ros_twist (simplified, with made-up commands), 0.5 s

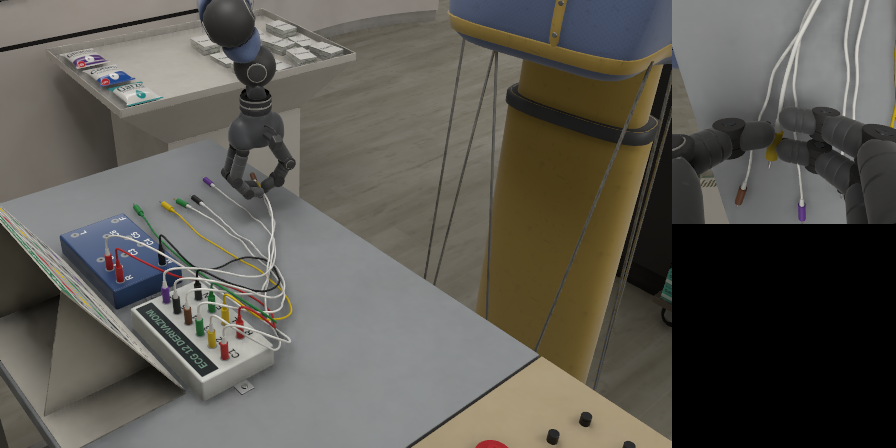R 476 -376 56, 0 0 -100, 96 -29 0, 2, tips 0 -19 159, 15 5 161, -15 4 161. Base. Camera 1382 606 836, -64 -55 -54, -67 75 3

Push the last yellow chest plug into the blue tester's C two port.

twist: {linear: {x: 0.218, y: -0.024, z: 0.135}, angular: {x: 0.63, y: -0.22, z: -0.23}}
gripper: {position: 0.000}
thumb: {thumb_x: 0.000, thumb_y: 0.005, thumb_z: -0.003}
index: {index_x: 0.000, index_y: -0.005, index_z: -0.002}
middle: {middle_x: 0.000, middle_y: -0.004, middle_z: -0.003}
cmd_vel: {linear: {x: 0.000, y: 0.000}, angular: {z: 0.000}}
